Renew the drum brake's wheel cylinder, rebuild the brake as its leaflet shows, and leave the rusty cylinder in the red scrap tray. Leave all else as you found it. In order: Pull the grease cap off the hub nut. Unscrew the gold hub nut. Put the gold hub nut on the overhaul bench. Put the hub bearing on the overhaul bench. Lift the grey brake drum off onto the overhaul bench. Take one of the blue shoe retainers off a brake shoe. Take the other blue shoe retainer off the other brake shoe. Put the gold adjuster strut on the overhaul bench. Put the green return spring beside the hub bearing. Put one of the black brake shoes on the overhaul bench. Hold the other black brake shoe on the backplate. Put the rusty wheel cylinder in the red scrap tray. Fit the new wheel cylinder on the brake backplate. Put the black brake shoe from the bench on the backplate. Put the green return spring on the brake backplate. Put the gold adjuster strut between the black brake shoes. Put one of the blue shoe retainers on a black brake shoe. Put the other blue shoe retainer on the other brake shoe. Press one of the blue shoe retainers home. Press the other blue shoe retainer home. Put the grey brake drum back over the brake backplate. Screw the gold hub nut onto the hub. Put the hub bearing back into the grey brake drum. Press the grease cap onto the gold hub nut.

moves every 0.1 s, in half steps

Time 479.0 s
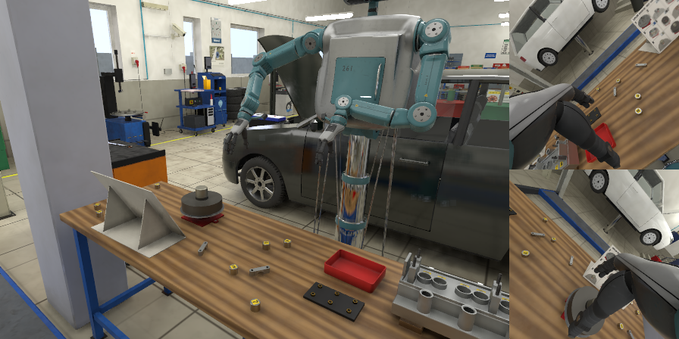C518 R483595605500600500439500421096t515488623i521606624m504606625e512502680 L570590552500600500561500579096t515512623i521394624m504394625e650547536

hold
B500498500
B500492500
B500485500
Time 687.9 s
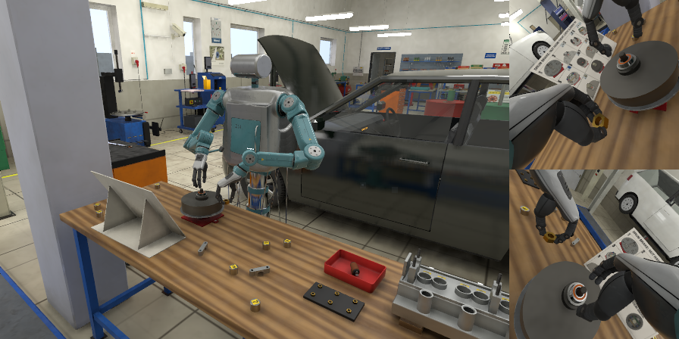C518 R437636610501600500472500404054t515512625i524581626m507581625e414612697 L468646581500600500595501530020t515472624i524436626m506438625e563601593

R496484596502526500500t500490500i500510500m500510500 L427458561500480500500
R495516604502528500500t500486500i500514500m500514500 L423464564500482500500
R495538600502528500500 L423472566500484500500
R496560592502528500500m500506500 L425480563500484500500
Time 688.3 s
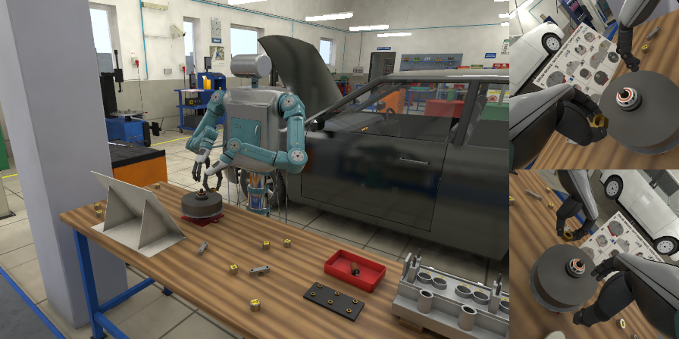C518 R436637631501600500453500412078t515501625i524593626m507593626e414616712 L452638594500600500590500543020t515472624i524436626m506438625e545606596

R498572580502528500500e514514587 L429490559500484500500
R499580564500528500500i500501500e519510575 L444496547500486500500
R500584550500526502500e523510559 L460504534500490500500
R500574532500520502500 L477508521
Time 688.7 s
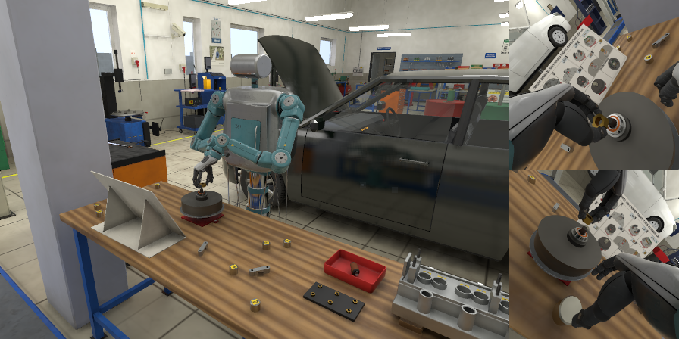C518 R436654645500600499436500423082t515499625i524595626m507595626e418619729 L439637605500600500585500552020t515472624i524436626m506438625e530609602

R499556516500512500500 L488510509500498502500
R500538506500506500500 L496508502
R500524502 L500504500
R500510500
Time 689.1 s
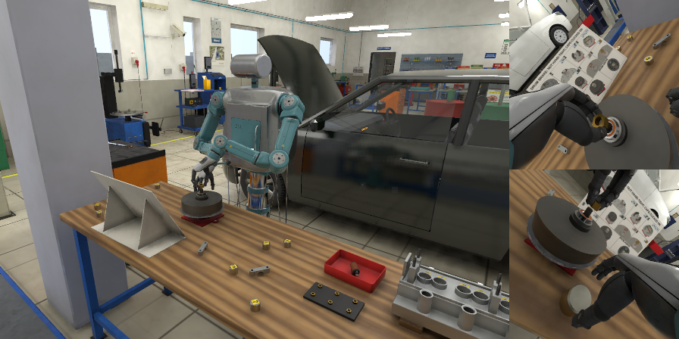C518 R436663648500600499432500427082t515499625i524595626m507595626e421620732 L438639606499600500585501553020t515472624i524436626m506438625e528610604

hold
hold
R500500500
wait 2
R500518500502500500500 L502502498500500502500t503481494i498513495m500506497
R500536500t500501500i500498500m500498500 L504502496500500504500t504480494i498514495
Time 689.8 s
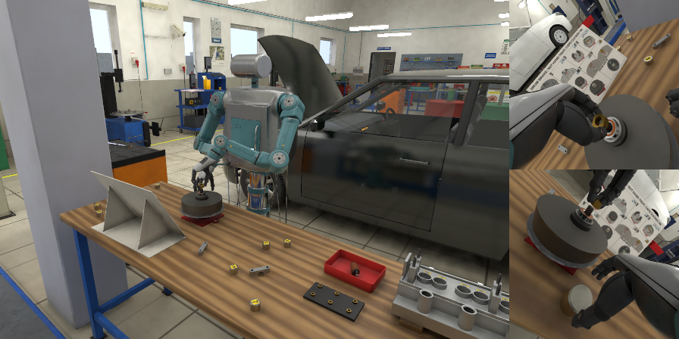C518 R436665648500600500432500427082t515499625i524595626m507595626e421620732 L438639606499600500585501553020t515472624i524436626m506438625e529610603

R502544502t500504500i500496500m500495500 L504506498
R502544502 L500508500
R500534500t500503500i500496500m500495500 L498510500
R500520498t500503500i500496500m500495500 L500512500
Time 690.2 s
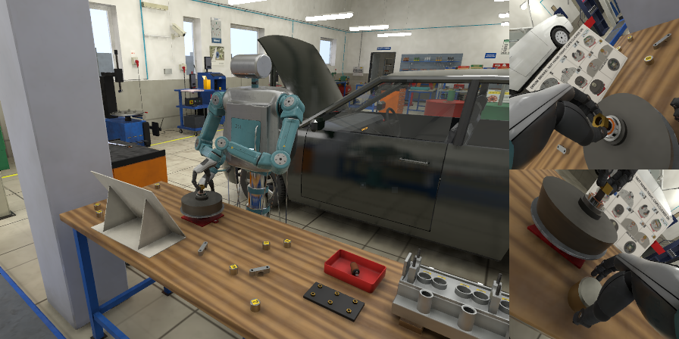C518 R436673648500600501432500427074t515502625i524591626m507590626e423621733 L438641605497600500585502553019t516472624i524436625m507439624e530610604

R500508500t500503500i500496500m500495500 L500514500
Rt500503500i500496500m500495500 L500514500
Rt500503500i500496500m500495500 L500512502
Rt500503500i500496500m500495500 L500510502
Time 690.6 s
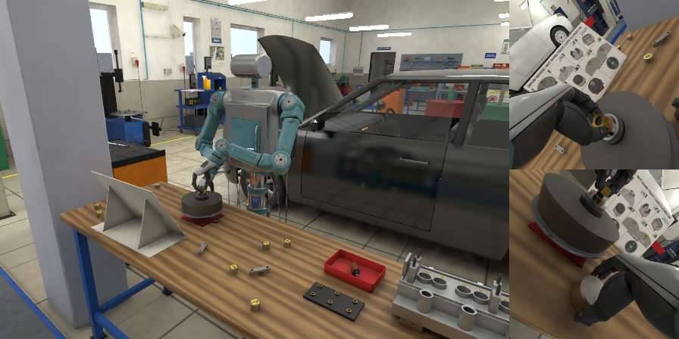C518 R436675648500600500432500427065t515505625i524586626m507584626e423621733 L438643605497600500585502553019t516472624i524436625m507439624e531611605

Rt500503500i500496500m500495500
Rt500503500i500496500m500495500
R500500500t500503500i500496500m500495500
Rt500503500i500495500m500494500
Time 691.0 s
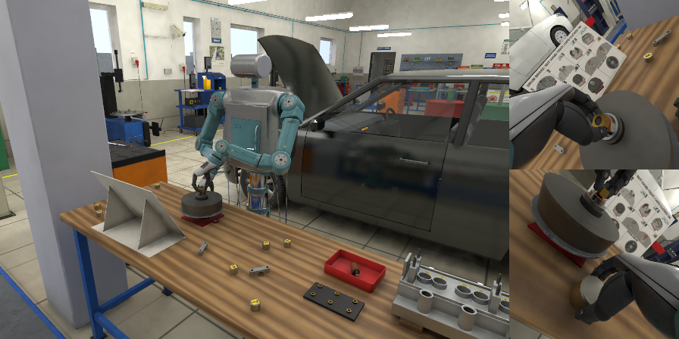C518 R436675648500600500432500427057t515508625i524582626m507578626e423621733 L438644605497600500585502553019t516471624i524436625m507438625e531611605

Rt500504500i500495500m500494500
Rt500499500i500495500m500500499
Ri500495500 Lt502485496i498511497m500504499
Rt500501500i500499500m500498499 Lt501495499i499504499m500502500
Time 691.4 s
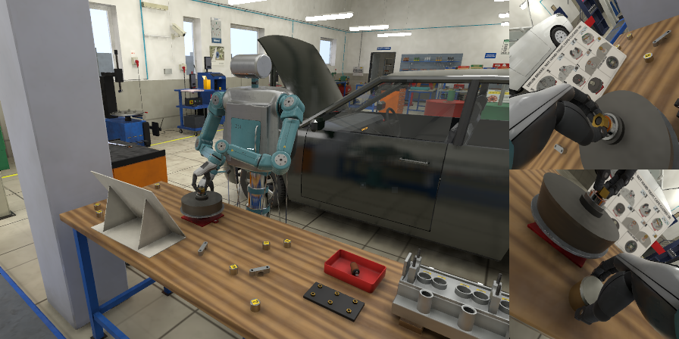C518 R436675648500600500432500427055t515507625i524577626m507577625e423621733 L438644605497600500585502553019t516471624i524436626m507438625e531611605

Rt500510499i500497499m500493499 L502498502t500501500i500499500m500499500
Rt501519498i499493498m500490498 Lt500501500i500499500m500499500
Rt501524497i499490498m499489497 Lt500502500i500499500m500498500
Lt500503500i500498500m500498500
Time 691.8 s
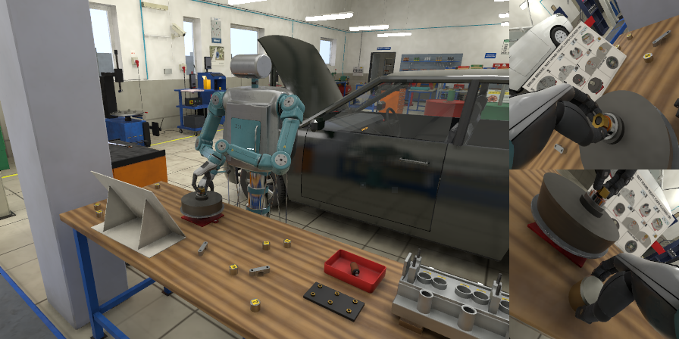C518 R436675648500600500432500427051t516510624i524576625m507575625e423621733 L438644605497600500585502553023t515473624i524433626m506436625e531611605

Rt501523497i499489499m499487497 Lt500506500i500495499m500493499
Lt500511500i499488499m500486499
L496500498t500511500i499488499m500483499
L484502493500500496500i500492500m500490500
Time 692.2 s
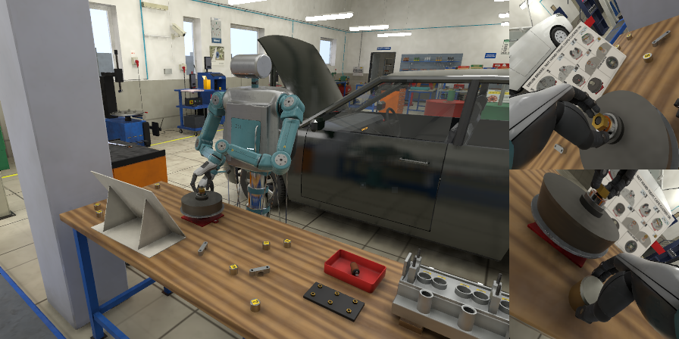C518 R436674648500600500432500427051t516510624i524576626m506575625e423621733 L438644606497600500585502553044t515482624i524423625m507424624e531611605

L475504487500498494500m500497501
L481502477500488496500t500501500
L491500470500478498500
L496500468498472500500
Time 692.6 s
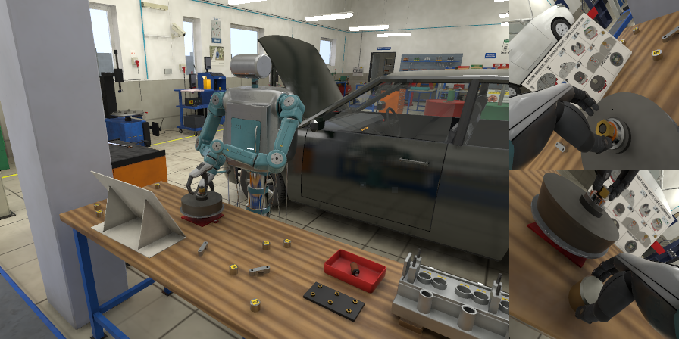C518 R436674648500600500432500427051t516510624i524576626m506575625e423621733 L435644602501600500580499560055t515491624i524420625m507420625e526610605

L491500472498472502500t500494500e482496505
L487500479500472502500t501491500
L483498487500470500500t503489500
L480498497500470500500t506489500
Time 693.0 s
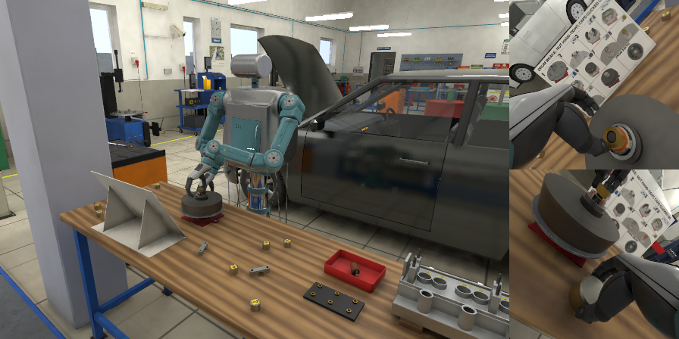C518 R436674648500600500432500427051t516510624i524576626m506575625e423621733 L434645597501600500566499575055t508490624i524420625m507421625e521610607

L480498507498472502500t509490500
L485498519498474502500t512494501
L493500526500478500500t512501501
L503504526t509507501
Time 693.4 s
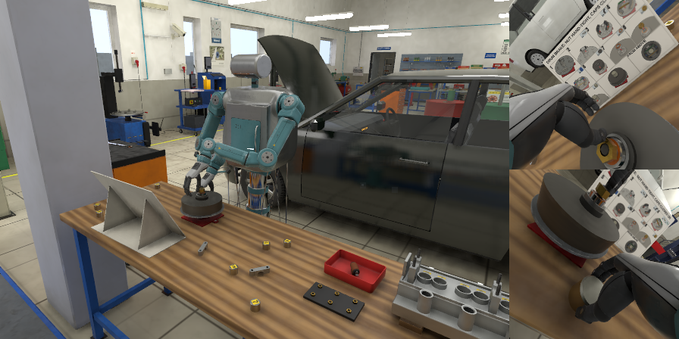C518 R436674648500600500432500427051t516510624i524576626m506575625e423621733 L430644598500600500552500586038t517473623i524420625m507421625e515610612

L511504525500496500500t505511501
L519504517t501512501
L526504509t497512501
L526504499t494511501
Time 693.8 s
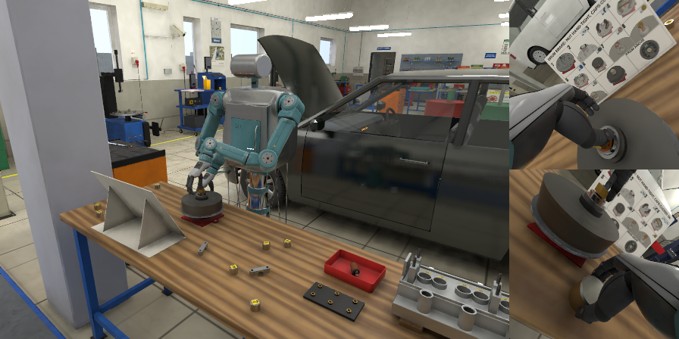C518 R436674648500600500432500427051t516510624i524576626m506575625e423621733 L433644602500600500550500587048t524483624i524420625m507421625e517611613

Rt500523497m500488497 L522502491t492508501
L519502481t491504500
L511502476t490499500
L501502476t492495500
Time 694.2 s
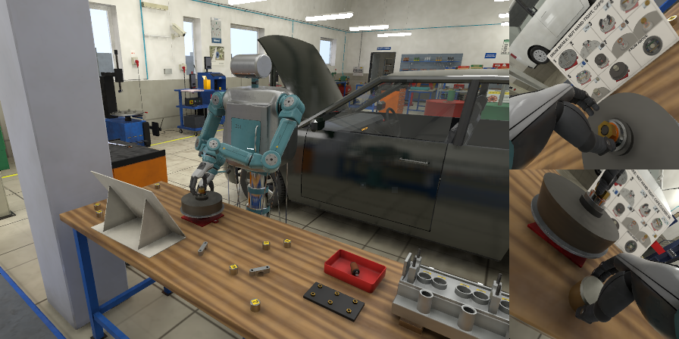C518 R436674648500600500432500427051t515510624i524576626m506575625e423621733 L437645600500600500550500587060t517495625i524420625m507421625e521612612

L493500476t494492500
L485498481t497489500
L479498487t501488500
L476498497t505488500
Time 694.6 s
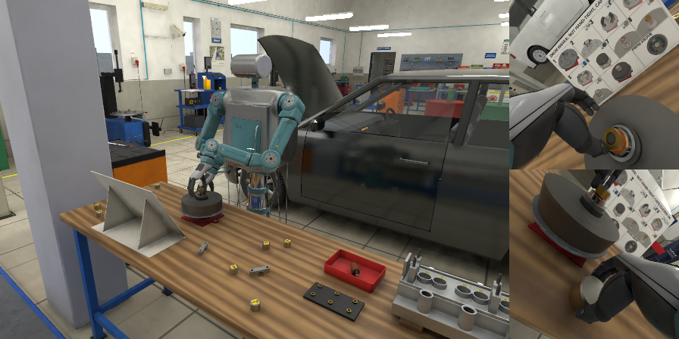C518 R436674648500600500432500427051t515510624i524576626m506575625e423621733 L435645596501600500550499587055t506491624i524420625m507421625e519611611

L476498507t509489500
L477500519t511493500e482494505
L485502525t512499500
L497502528t512506501
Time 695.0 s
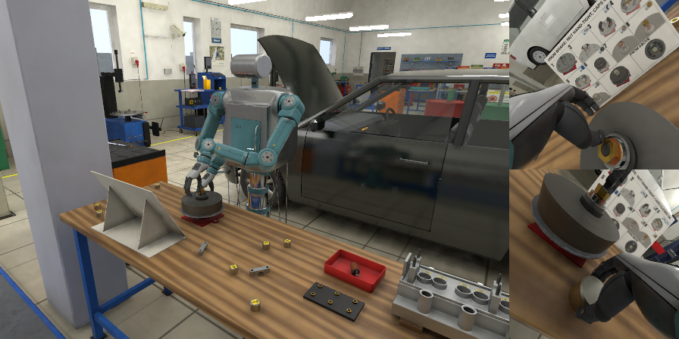C518 R436674648500600500432500427051t515510624i524575626m506575625e423621733 L431644598500600500550500586038t512473622i524420625m507421625e515609612

L507504528t508511502
L515504523t504514502
L523504513t499515502
L526504501t495513501
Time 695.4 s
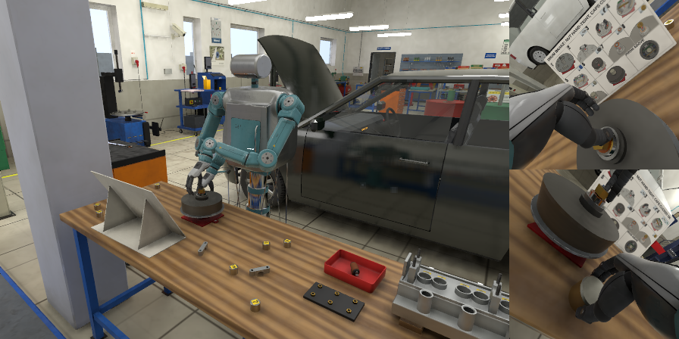C518 R436674648500600500432500427051t515510624i524575626m506575625e423621733 L433644602500600500550500587047t524482624i524420625m507421625e517611613

L524502493t493510500
L519502485t492505500
L513502479t491501500
L505500476t492496500
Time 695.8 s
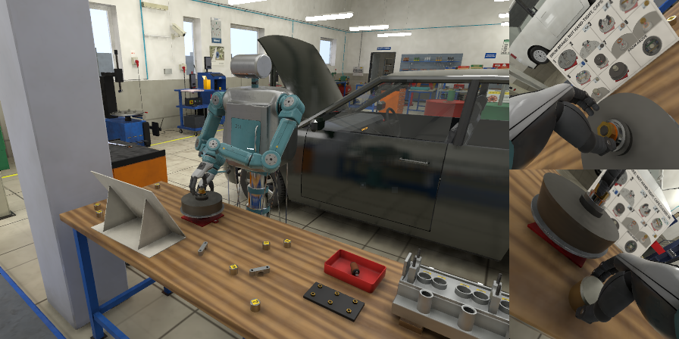C518 R436674648500600500432500427051t515510624i524575626m506575625e423621733 L437645600500600500550500587060t518495624i524420625m507421625e520612612

L497500476t493493500
L487500479t496490500
L481500485t499489500
L476498495t503488500
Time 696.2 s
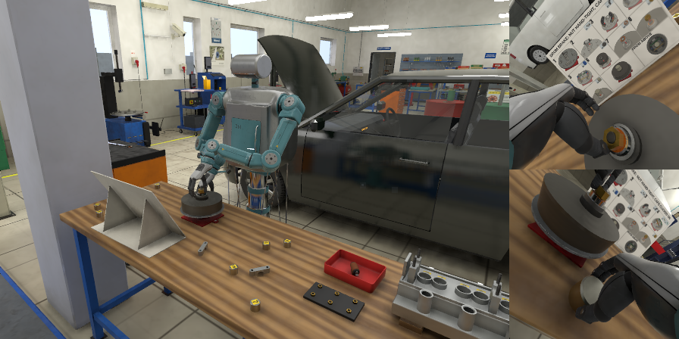C518 R436674648500600500432500427051t515510624i524575626m506575625e423621733 L435645596501600500550499587057t507493624i524420625m507421625e519611611

L474498503t507488500
L475498513t511491501
L481500523t513495501
L493502530t513502501
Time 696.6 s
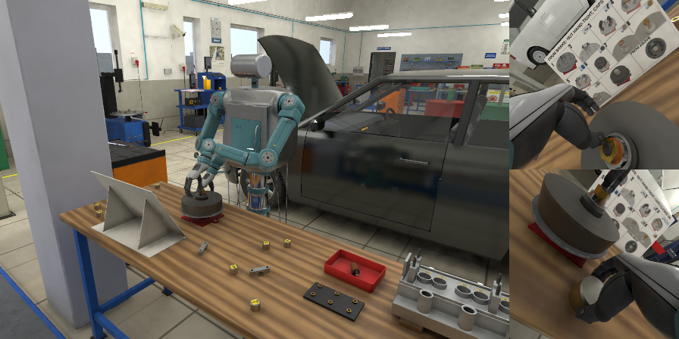C518 R436674648500600500432500427051t515510624i524575626m506575625e423621733 L431644597500600500550500586039t511474623i524420625m507421625e516610612

L503504530t510508501
L513504525t506512502
L521504517t501515502
L526504507t497514501
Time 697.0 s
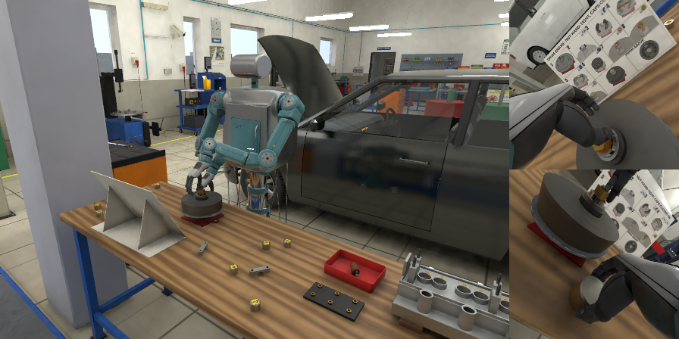C518 R436674648500600500432500427051t515510624i524575626m506575625e423621733 L432645602500600500550500587044t525480624i524420625m507421625e517611614

L528502499t493512500e523504489
L525502489t492507500
Rm500487496 L519500477t491503500
L507500472t493499500
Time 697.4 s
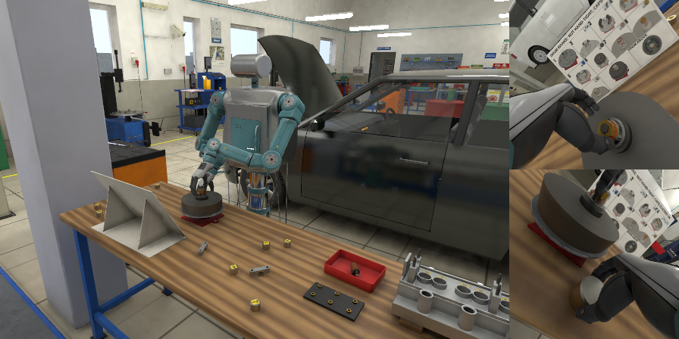C518 R436674648500600500432500427051t515510624i524575626m506575625e423621733 L438645600500600500550500587057t517493624i524420625m507421625e521612611

L497500474t495497500
L487500477t498494500
L479500483t500493500
L472500493t502494500
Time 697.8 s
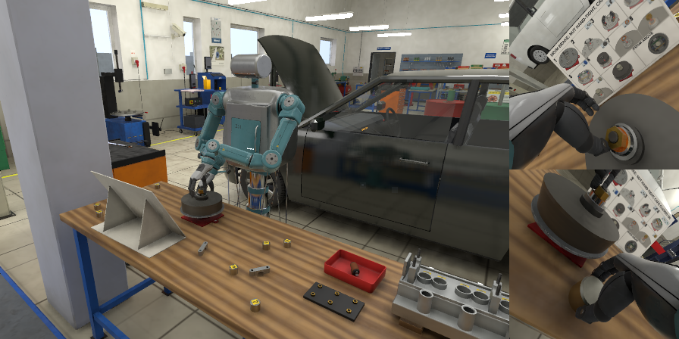C518 R436674648500600500432500427051t515510624i524575626m506575625e423621733 L436645595501600500550500587056t509491624i524420625m507421625e520611610

L470498503t505493500
L471500517t508494500
L477500527t509497500
L486502535t511502501
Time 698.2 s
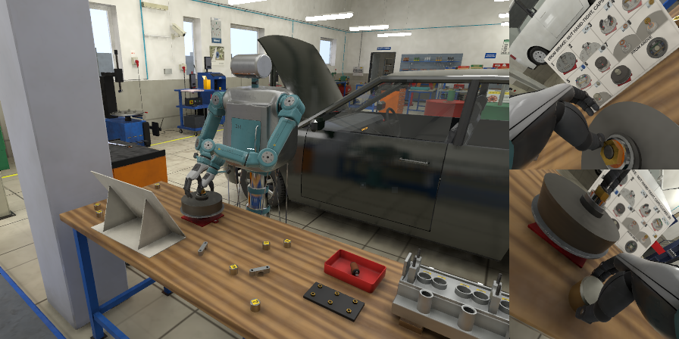C518 R436674648500600500432500427051t515510624i524575626m506575625e423621733 L431645596500600500550500586042t511477623i524420625m507421625e515609612

L500504536t509508501
L515504531t505510502
L525504523t501511501
L535502522t498508501
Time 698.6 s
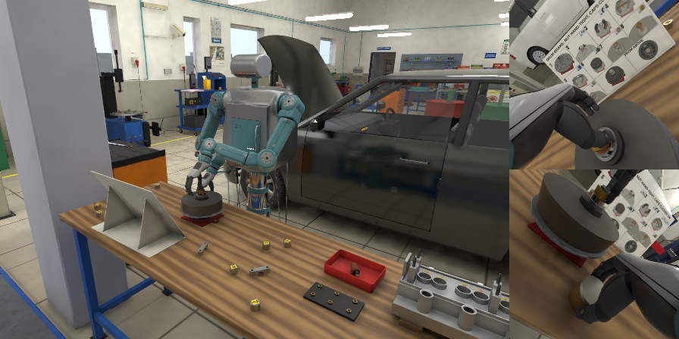C518 R436674648500600500432500427051t515510624i524575626m506575625e423621733 L432645603500600500550500587049t522485625i524420625m507421625e516611614

L541500522t496505500
L527500517t496500500
Lt496498500e506500494
Lt497497500
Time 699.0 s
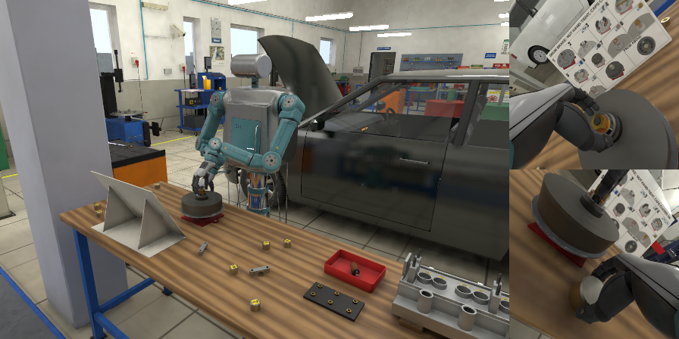C518 R436674648500600500432500427051t515510624i524575626m506575625e423621733 L438645606500600500550500587053t517488625i524420625m507421625e521614614

hold
hold
hold
L500500500500516500500t500495500i500505500m500505500
